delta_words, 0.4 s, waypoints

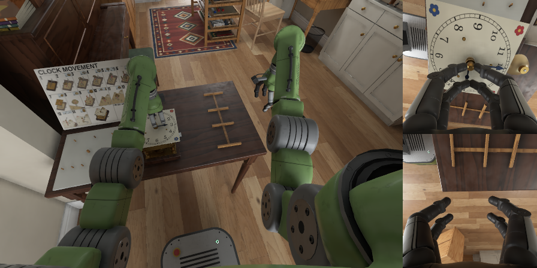R 269 533 536, 0 100 0, -22 0 98, 70, tips 19 -43 147, 18 43 147, -18 43 147, -18 -43 147. L -187 586 471, 0 100 0, -38 0 93, 9, tips 19 13 146, 18 -12 147, -18 -5 145, -18 5 145. Base. Camera 747, 0 82 57, 100 0 0

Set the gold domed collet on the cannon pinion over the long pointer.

R right 0 close 1t500500500i500501500m500500500r500500500 L up 1 open 2t500501500i500498500m500498500r500502500 B500500500
